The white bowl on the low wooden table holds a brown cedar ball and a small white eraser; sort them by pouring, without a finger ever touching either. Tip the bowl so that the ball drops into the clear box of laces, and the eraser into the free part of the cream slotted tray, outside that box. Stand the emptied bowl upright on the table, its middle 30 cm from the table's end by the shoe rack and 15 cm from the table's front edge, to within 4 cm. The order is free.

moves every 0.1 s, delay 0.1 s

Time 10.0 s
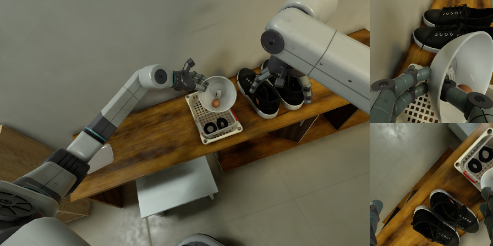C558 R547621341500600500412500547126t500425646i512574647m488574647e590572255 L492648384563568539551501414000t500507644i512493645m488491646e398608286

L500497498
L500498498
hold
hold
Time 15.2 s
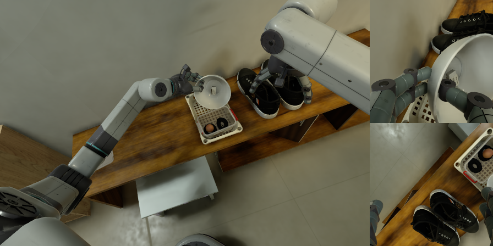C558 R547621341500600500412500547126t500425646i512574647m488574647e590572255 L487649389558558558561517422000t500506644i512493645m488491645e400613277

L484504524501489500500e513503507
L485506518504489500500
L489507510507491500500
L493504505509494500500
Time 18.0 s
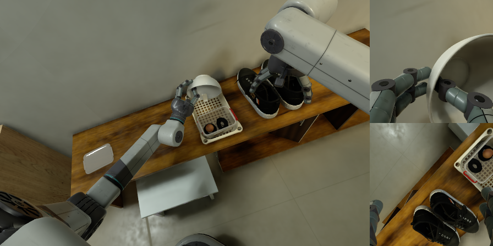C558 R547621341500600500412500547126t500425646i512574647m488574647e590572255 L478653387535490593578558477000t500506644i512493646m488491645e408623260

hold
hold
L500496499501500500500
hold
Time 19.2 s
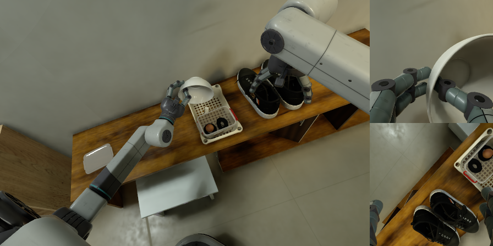C558 R547621341500600500412500547126t500425646i512574647m488574647e590572255 L469647382535505594579553468000t500506644i512493646m488491645e400621249

L470490486481501498500
L470494486481501497500
L470496486481500497500
L470498486481500497500
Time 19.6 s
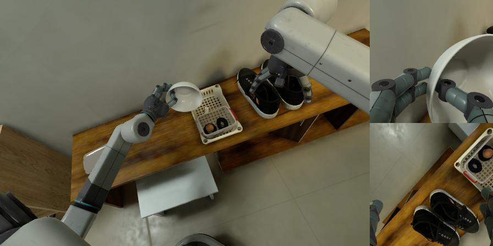C558 R547621341500600500412500547126t500425646i512574647m488574647e590572255 L457644377537530588579540454000t500506644i512493646m488491645e400621237

L469500486481500497500
L469501487481500496500
L470503487480500496500e484492508
L470507487480500496500e485492509
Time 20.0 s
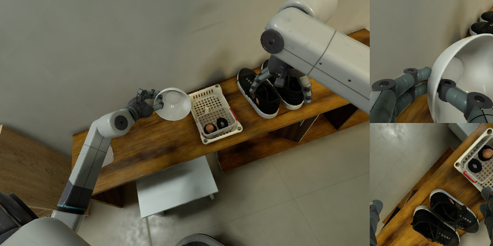C558 R547621341500600500412500547126t500425646i512574647m488574647e590572255 L444645371538551577580523445000t500506644i512493645m488491645e396618235

L470511487481500496500e485491510
L469516487481500495500
L469519487481500495500
L468520487482499495500
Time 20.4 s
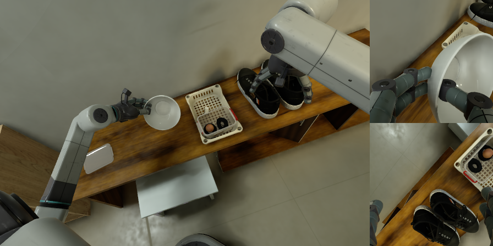C558 R547621341500600500412500547126t500425646i512574647m488574647e590572255 L432651365542568560581502441000t500507644i512494645m488491645e390614237

L469518487482499495500
L468516486481499494500e490492516
L467511487481499494500e490492519
L468507487481498494500e489491519
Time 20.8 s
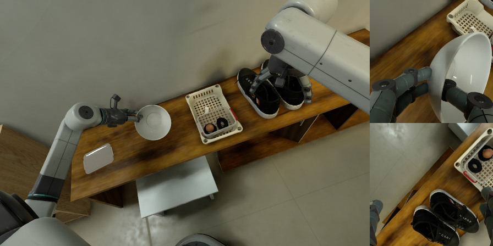C558 R545617341500600500412500547126t500425646i512574647m488574647e589569255 L417657359547578541581480445000t500507645i512494645m488491645e383607241

L468506486481498495500e489490521
L467505486481498495500
L467505486481498494500
L468508486481498494500
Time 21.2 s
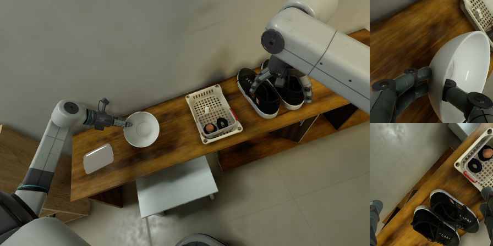C558 R546617341500600500412500547126t500425646i512574647m488574647e589569255 L404661354552583521580461455000t500507645i512494645m488491645e378603247

L470511487482498495500
L470514488483498495500
L471517488484498495500
L473518488485498496500
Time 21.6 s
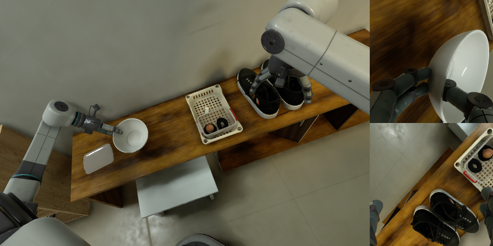C558 R546618341500600500412500547126t500425646i512574647m488574647e589569255 L391667348558581501578445470000t500507645i512494645m488491645e375599257

L477518489487499497500m500517492
L485516493491499497500
L491514495
L497511497498500499500
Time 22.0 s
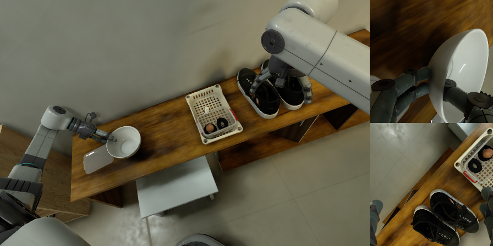C558 R546618341500600500412500547126t500425646i512574647m488574647e589569255 L382675344563577488575436483000t500507645i512493645m488491645e377597268

L499508498
L500504499
L500501499
L501499499
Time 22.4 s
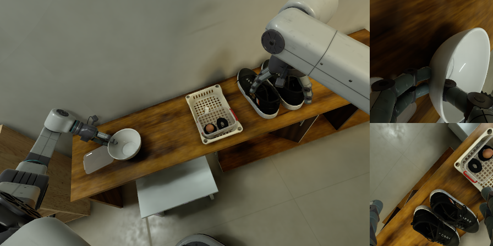C558 R546618341500600500412500547126t500425646i512574647m488574647e589569255 L380680343563576487574435484000t500507645i512493645m488492645e379597272

hold
hold
hold
hold
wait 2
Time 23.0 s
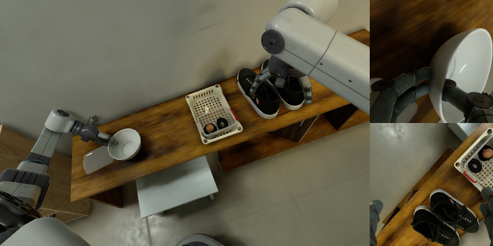C558 R546618341500600500412500547126t500425646i512574647m488574647e589569255 L381680343563576487574435484000t500507645i512493645m488492645e379597272

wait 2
L501498499500500501500t500489495i500506498m500509497
Lt500501500i500501500m500501500
Li500499500m500499500
Lt500502500i500498500m500499500
Lt500501499i500498499m500498499
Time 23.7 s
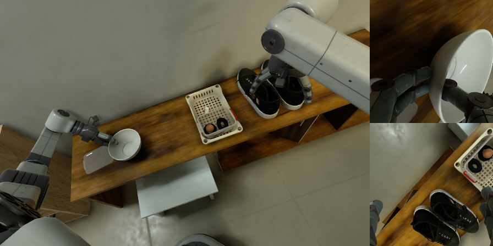C558 R546618341500600500412500547126t500425646i512574647m488574647e589569255 L381680343563577487575436484002t500509645i512492645m488490646e379597272

Lt500502499i500497499m500498499
Lt500510500i500491501m500491500
hold
Lm500494502
Lm500498501
